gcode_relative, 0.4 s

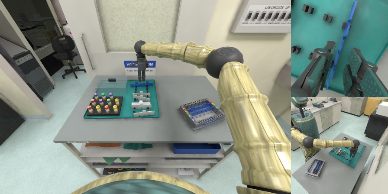R 863 184 84, 0 0 -100, 95 32 0, 24. Head 11 42. Camera 133 15 553, 73 14 -66, 19 -98 0

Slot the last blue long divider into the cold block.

G91 G1 X-0.7 Y-0.6 Z-14.3 A0.0 B0.0 C-0.5 S24.0
